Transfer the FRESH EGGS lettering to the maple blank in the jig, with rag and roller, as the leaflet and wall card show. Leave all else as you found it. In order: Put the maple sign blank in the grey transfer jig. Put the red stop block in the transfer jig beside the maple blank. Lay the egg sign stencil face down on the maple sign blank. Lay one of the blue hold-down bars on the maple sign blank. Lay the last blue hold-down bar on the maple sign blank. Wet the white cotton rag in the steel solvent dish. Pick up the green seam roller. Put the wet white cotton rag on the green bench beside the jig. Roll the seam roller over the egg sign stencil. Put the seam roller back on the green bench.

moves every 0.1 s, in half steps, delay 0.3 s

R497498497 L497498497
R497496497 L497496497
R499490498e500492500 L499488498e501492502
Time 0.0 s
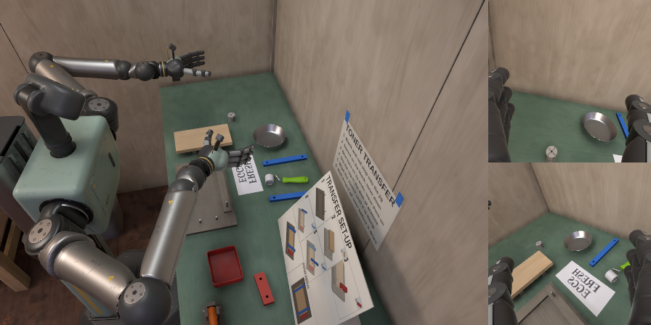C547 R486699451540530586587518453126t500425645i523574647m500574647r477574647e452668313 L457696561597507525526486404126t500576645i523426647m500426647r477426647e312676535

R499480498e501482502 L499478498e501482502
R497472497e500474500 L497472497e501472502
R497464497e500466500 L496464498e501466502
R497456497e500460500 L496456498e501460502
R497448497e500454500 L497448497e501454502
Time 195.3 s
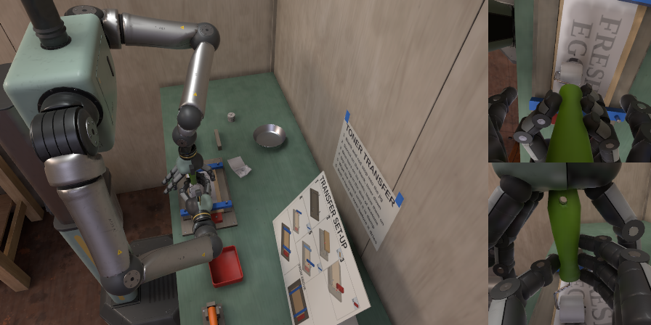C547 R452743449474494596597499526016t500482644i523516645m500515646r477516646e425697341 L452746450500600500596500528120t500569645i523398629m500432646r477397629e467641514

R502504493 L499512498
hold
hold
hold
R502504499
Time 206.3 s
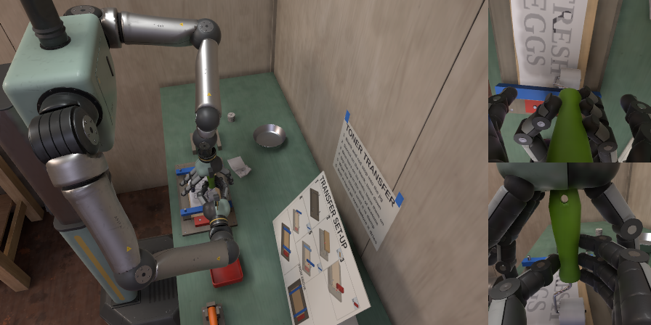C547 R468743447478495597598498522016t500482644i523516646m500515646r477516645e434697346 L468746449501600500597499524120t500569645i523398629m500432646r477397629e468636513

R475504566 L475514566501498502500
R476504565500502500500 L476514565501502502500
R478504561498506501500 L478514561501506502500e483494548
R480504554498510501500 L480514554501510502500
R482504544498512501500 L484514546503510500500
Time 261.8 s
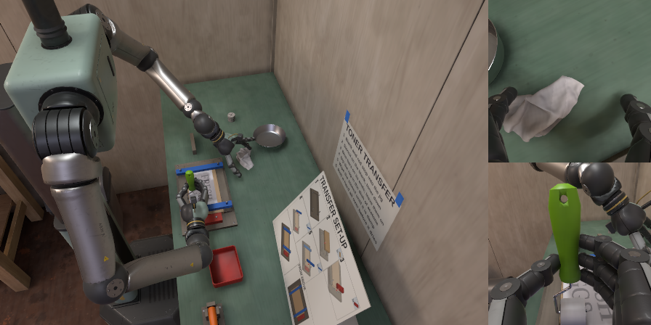C547 R450743444481495598598501520015t500482644i523516646m500515646r477516646e418695336 L495762492562578492470514406120t500569645i523399631m500432647r477398629e400684558

L493440501512542490500e496454538
L496460501514550488500e496456532
L497468503515552487500e496456529
L494470502515554487500
L494470502515552487500
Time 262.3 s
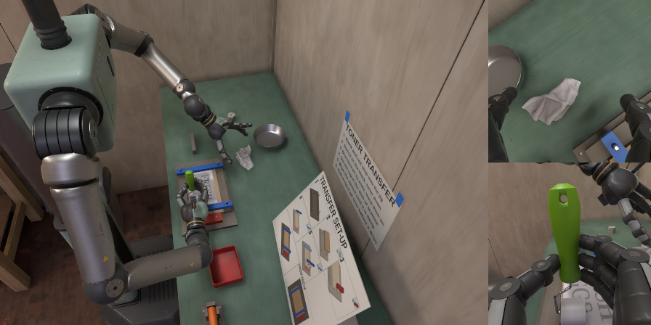C547 R450743444481495598598500520015t500482644i523516646m500515646r477516646e418695336 L489743493564575484452522415120t500569645i523399631m500432647r477398629e396674569

L496468501517552486500
L494472500515552487500
L492474499515552487500
L485482497515552484500
L476488494517552483500
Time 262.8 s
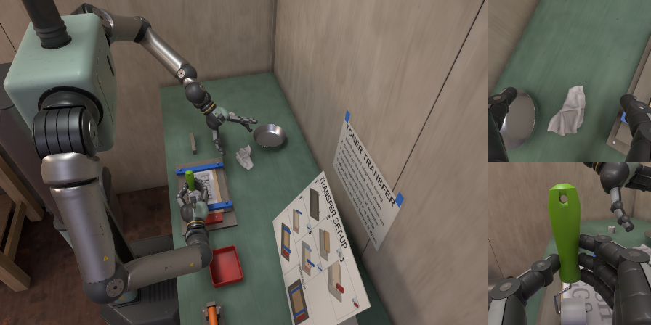C547 R450743444481495598598500520015t500482644i523516646m500515646r477516646e418695336 L489735493560572464423540451120t500569645i523399631m500432647r477398629e395663575

L474492491517550483500
L472494489517550483500
L472494489518550482500
L472496489518548482500
L471496491518550482500e514484504
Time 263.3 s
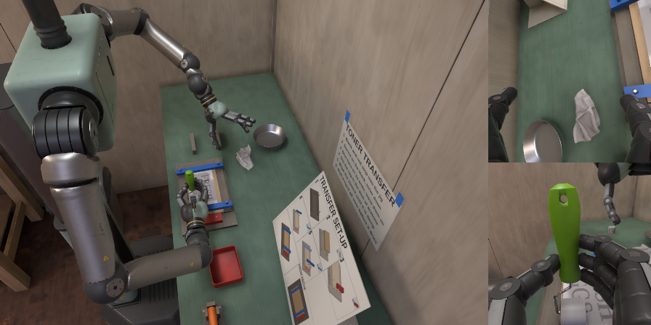C547 R450743444481495598598500520015t500482644i523516646m500515646r477516646e418695336 L484731492549570449418557499120t500569645i523399631m500432647r477398629e395657579

L471494491518550482500
L472494489518548482500
L471494488520550483500
Rm500487495r500483493 L471494488520550483500
L474494488518546484500
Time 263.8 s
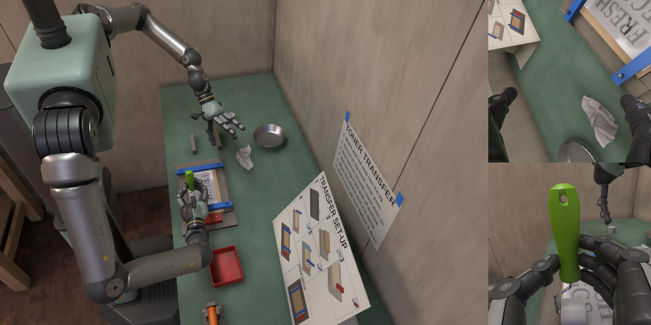C547 R450743444481495598598500520015t500482644i523516646m500515646r477516646e418695336 L476730490536573441440566545120t500569645i523399631m500432647r477398629e397653580

L482496492512530490500
hold
hold
hold
L488496495508520494500
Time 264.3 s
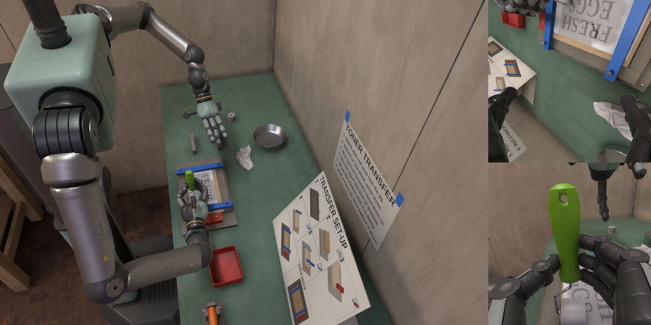C547 R450743444481495598598500519015t500482644i523516646m500515646r477516646e418695336 L470729487523578441474563574120t500569645i523399631m500432647r477398629e401652579

L475496490515542484500
L473494487521550482500
L473494487521548482500
L471494485521550485500
L470494486521550485500
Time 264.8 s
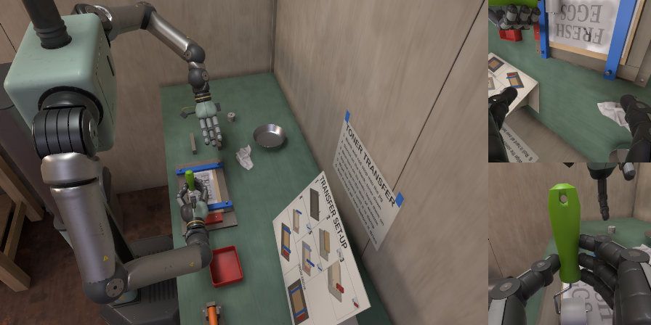C547 R450743444481496598598500519015t500482644i523516646m500515646r477516646e418695336 L466729486517581444495558582120t500569645i523399631m500432647r477398629e404652579

L471494488522548486500e548492485
L470494486522548486500e553492481
L471494485522550489500e556500476
L470494486522550489500
L471494485524550488500e568490466
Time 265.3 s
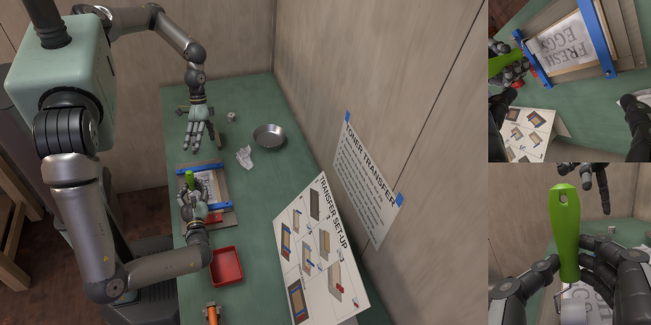C547 R450743444481496598598500519015t500482644i523516646m500515646r477516646e418695336 L459728483507589455538540584120t500569645i523399631m500432647r477398629e413651576

L470494483525550489500e586466458
L470494483525548492500e596448447
L472494482526548494500e603438433
L471496478527550495500e611432411
L473500468525546495500e608426386
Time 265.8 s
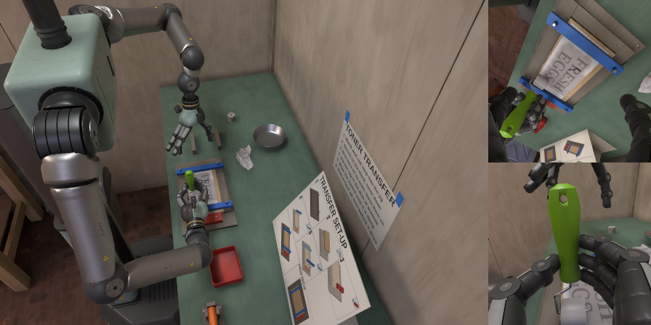C547 R450743444481496598598500519015t500482644i523516646m500515646r477516646e418695336 L451727480500596473577517562120t500569645i523399631m500432647r477398629e430648568

L485510439520536496500e606434357
L500520413514522498500e584468346
L509526403507512499500e559486360
L513528407e536494385
L513532426e519508415
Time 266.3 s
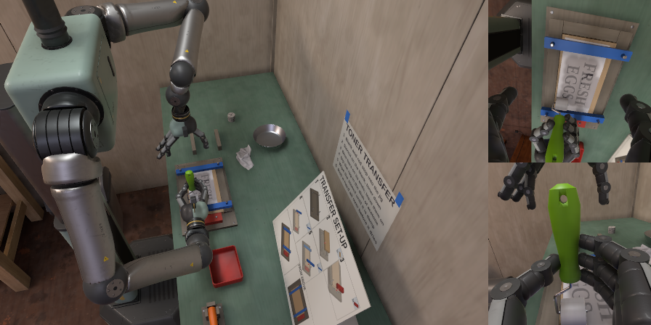C547 R450743444481495598598500520015t500482644i523516646m500515646r477516646e418695336 L446727472500600497596501527120t500569645i523399631m500432647r477398629e459630542

L510536438
L507534452
L504530468
L501516483
L499504496
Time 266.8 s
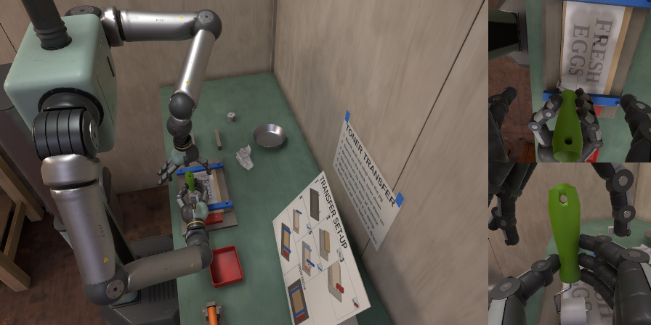C547 R450743444481495598598500520015t500482644i523516646m500515646r477516646e418695336 L450736450500600500598500521120t500569645i523399631m500432647r477398629e469631512

hold
hold
hold
hold
hold
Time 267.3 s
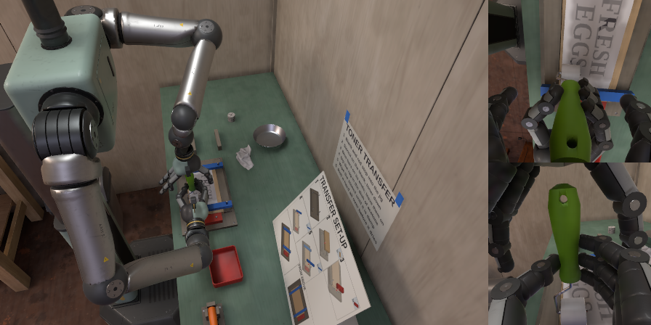C547 R450743444481495598598500520015t500482644i523516646m500515646r477516646e418695336 L451740445500600500598500521120t500569645i523399631m500432647r477398629e469634507

L498500504
hold
hold
hold
hold
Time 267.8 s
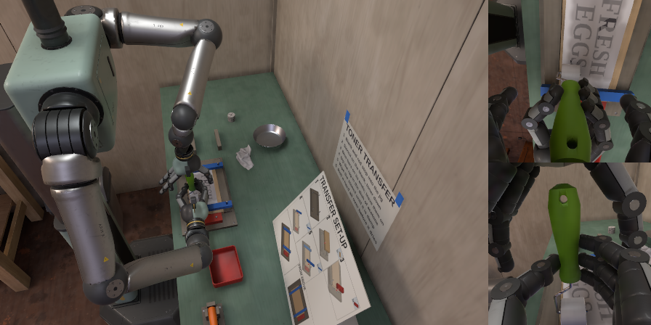C547 R450743444481495598598500519015t500482644i523516646m500515646r477516646e418695336 L451740445500600500598500521120t500569645i523399631m500432647r477398629e469634508

L497512500
L497524500
L498528501
L498524501
L497514503
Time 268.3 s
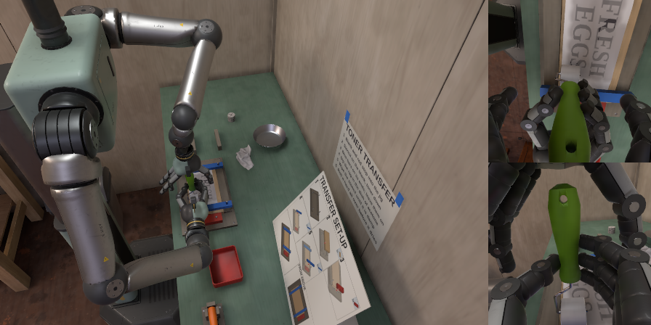C547 R450743444481495598598500519015t500482644i523516646m500515646r477516646e418695336 L451742445500600500598500521120t500569645i523399631m500432647r477398629e469635508

hold
hold
hold
R496502517 L494512518500498500500
R492506533500498500500 L490516535500496500500
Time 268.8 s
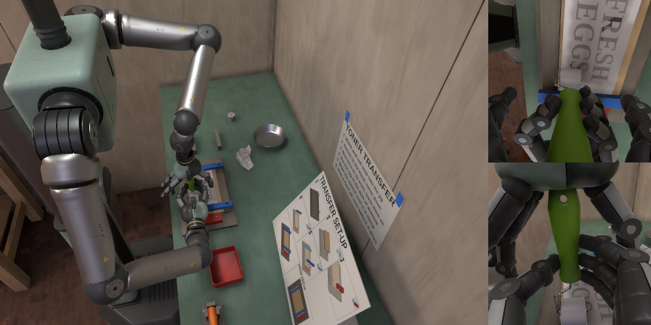C547 R450743444481495598598500519015t500482644i523516646m500515646r477516646e418695336 L450746445500600500598500521120t500569645i523399631m500432647r477398629e468638507

R486506551500496500500 L486516551
R485506563498496501500 L485516563501496502500
R482506571 L483516572
R479506571 L480516572e487498553
R480504569 L480516569502502499500
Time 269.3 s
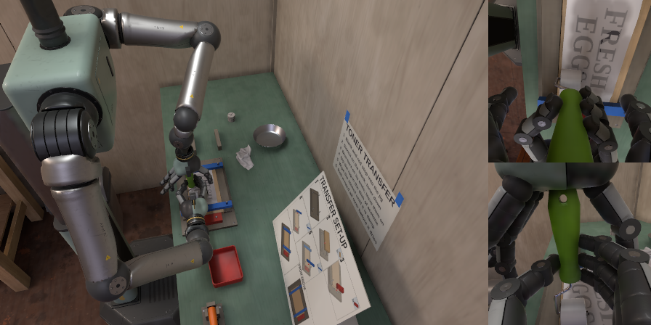C547 R449743449479495598598500521015t500482644i523516646m500515646r477516645e419697340 L449746451500600499597500523120t500569645i523399631m500432647r477398629e468638513

R481504564498502501500 L482516562
R483506554498504501500 L485516553503502500500
R485506541498504501500 L487516540503504500500
R492506512 L493516511
R500506484498502501500 L501516483
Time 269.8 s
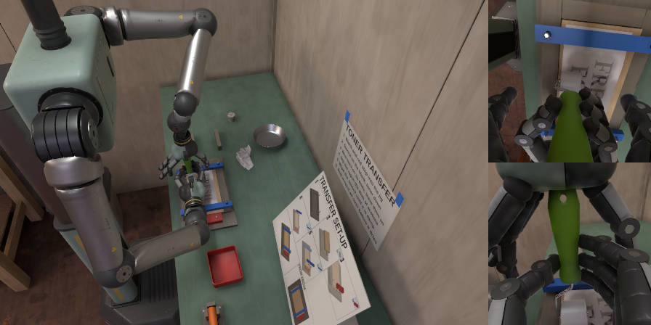C547 R445743468479495598598500521015t500483644i523516646m500516646r477516645e417704351 L445746470501600499597500523120t500569645i523399631m500432647r477398629e463635533

R504506462 L504516462504500502500
R507506449 L505516451
R507506441 L507516444
R509506437 L509516440e517516433
R511506436 L510516438e514516433
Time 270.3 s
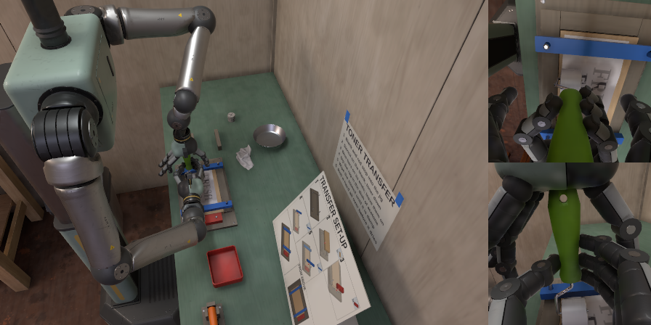C547 R445743468481495598598500519015t500483644i523516646m500516646r477517646e416703350 L445746469500600499598500522120t500569645i523399631m500432647r477398629e463636530

R509506437 L509516440e509518437
R509506440 L509516443e506520442
R509506445 L507516449e504516449
R506504455 L506516461
R504504465 L504516471
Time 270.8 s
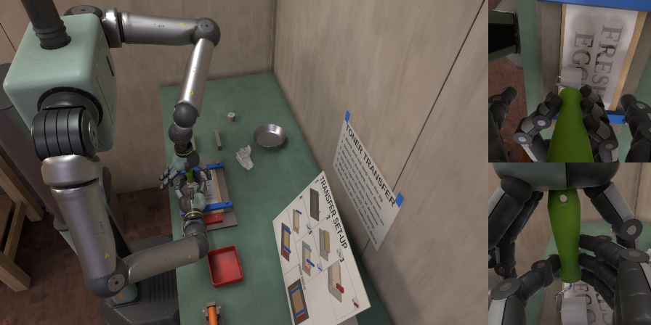C547 R448743452481495598598500519015t500483644i523516646m500516646r477517646e417698341 L448746452500600500598500521120t500569645i523399631m500432647r477398629e468638514

R502506480r500481492 L501516486
L499516498
hold
hold
hold
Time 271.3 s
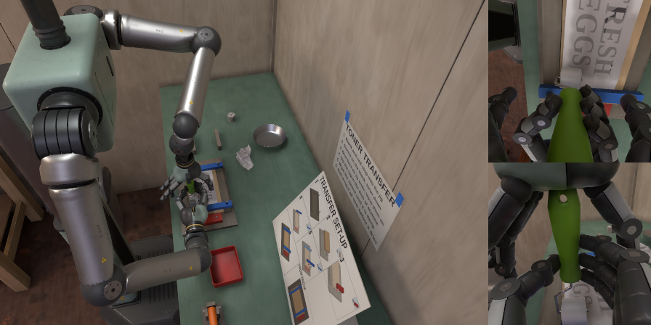C547 R450743441481495598598501519015t500483644i523516646m500516646r477517646e418694335 L451746442500600500598500521120t500569645i523399631m500432647r477398629e468639504

R495504515 L493516516
R491504529 L490516532
R488504544 L488516544501502502500
R486504554500502500500 L486516554
R485504563 L487516561
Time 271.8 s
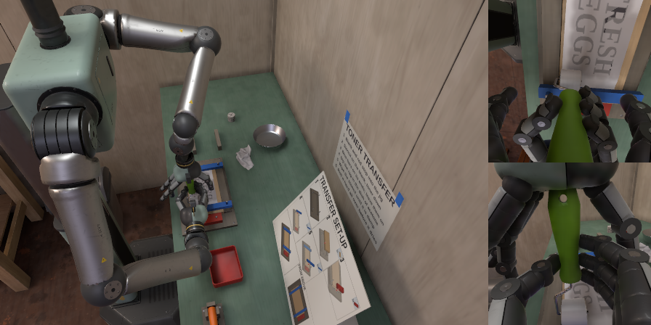C547 R450743441481495598598501519015t500483644i523516646m500516646r477516646e418694335 L450746443501600499598500521120t500569645i523399631m500432647r477398629e468639506

R485504565 L486516564
R485504568 L485516565e491496547
R483506570 L483516567
R485504563 L484516561
R487504559 L487516556503498500500
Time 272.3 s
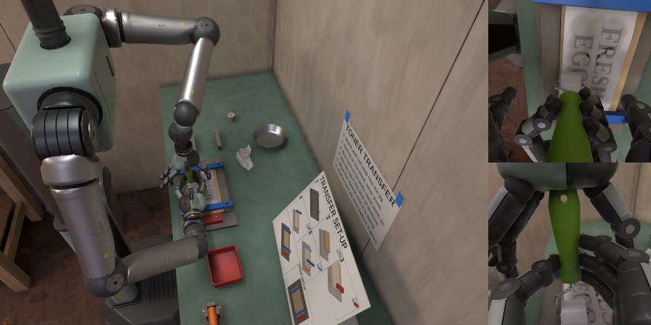C547 R447743457482495598598500518015t500483644i523517646m500516646r477516645e416700345 L447746458500600499598500520120t500569645i523399631m500432647r477398629e466637522

R488504550498498501500 L488516547
R490504538 L490516535503498500500
R495506510498498501500 L495516507503496500500
R501504483498496501500 L500516482503494500500
R507504462500494500500 L506516461504494502500
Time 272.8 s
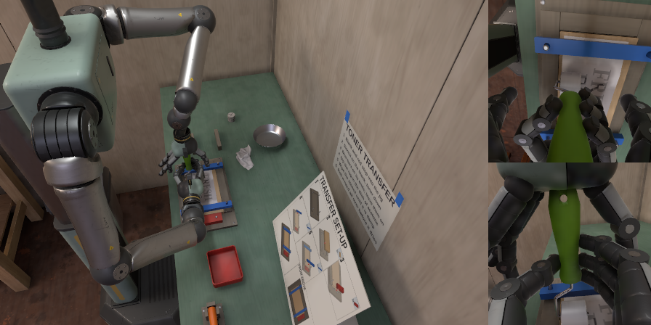C547 R444743471481495598598500519015t500483644i523516646m500516646r477516645e416704353 L444746472500600499598500521120t500569645i523399631m500432647r477398629e462635535

R511504451500494500500 L508516451504494502500
R513506444498494501500 L513516444
R515506440 L513516441501496502500
R516504436 L515516440500498500500e512516434
R516504436499502498500 L513516441e511512436
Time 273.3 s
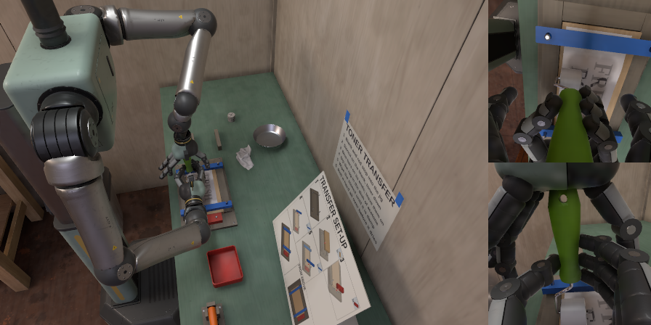C547 R445743465477495597597500523015t500483644i523516646m500516646r477516646e419702349 L446746466500600499597500525120t500569645i523399631m500432647r477398629e464636527

R515504440499504498500 L514516443501504502500
R513504447499506498500 L510516450501506502500
R510504457497506500500 L509516461500506500500
R508504467497506500500 L507516471500506500500
R506504482 L503516485
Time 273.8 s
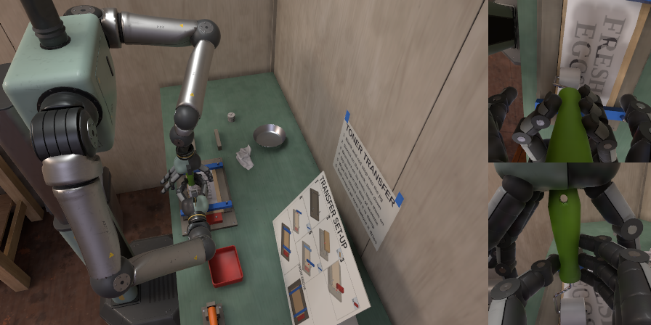C547 R450743449477495597597500523015t500483644i523516646m500515645r477516646e420697340 L450746449500600500597500525120t500569645i523399631m500432647r477398629e468638512

hold
hold
R500504503
L498516504
R500504506500502500500 L498516507
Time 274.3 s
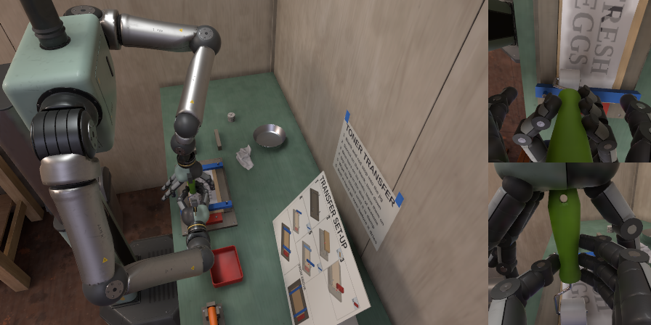C547 R451743441481495598598501520015t500483644i523516646m500515645r477516646e419695336 L452746442501600499598500521120t500569645i523399631m500432647r477398629e469638505

R496504517500506500500 L496516520501506502500
R495504531500512500500 L492516533501510502500
R492506546499514498500 L491516547503512500500
R491506555499514498500 L491516555503512500500
R491506563498510501500 L492516562501510502500
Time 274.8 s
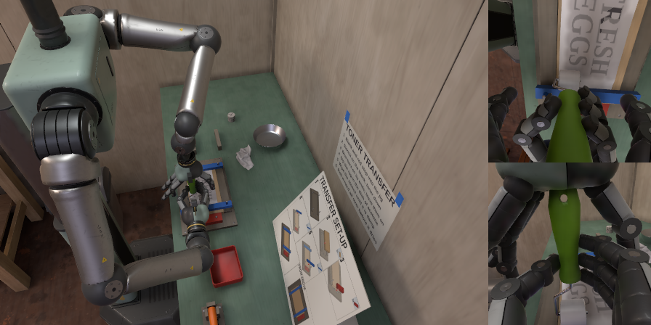C547 R451743443483495598599501517015t500483644i523516646m500515645r477516646e415696337 L451746444500600499598500518120t500569645i523399631m500432647r477398629e468638508

R492506567498506501500 L492516567
R494506570 L492516567503500500500e489496549
R493504569500498500500 L491516566503496500500e488496547
R492504565500492500500 L491516560503490500500
R493504559498488501500 L491516555504488502500
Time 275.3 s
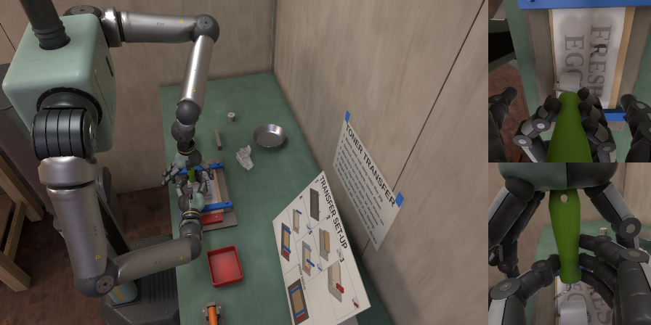C547 R449743456491495599600500509015t500483644i523517646m500516645r477516645e410700343 L450746458500600499599500511120t500569645i523399631m500432647r477398629e467636520

R495504552498488501500 L491516545504488502500
R498498531500488500500t500516491i500491497m500491497r500495499 L492508528503488500500
R499498498502488499500t500512494i500496500m500489497r500500502 L497498500502488499500
R502498475502488499500t500506498i500500502m500491498r500503504 L501496473500488500500
R509498458500488500500t500501501i500503503m500492499r500505504 L508498457501488502500
